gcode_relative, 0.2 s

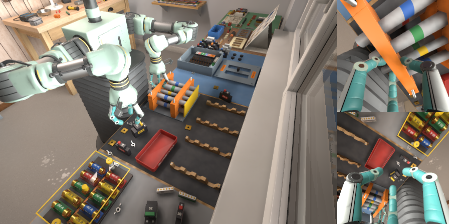R 449 -338 1010, 0 0 -100, -100 -1 0, 50, tips 0 -33 147, 28 17 146, -28 17 147. L 331 59 864, 3 2 -100, 100 -1 3, 35, tips 0 27 147, 21 -13 146, -21 -12 146. Base. Camera 812 -667 1492, -36 61 -70, 88 48 -4

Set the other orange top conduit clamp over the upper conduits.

T2 G91 G1 X0.1 Y0.2 Z-1.0 A0.0 B0.0 C0.0 S19.5
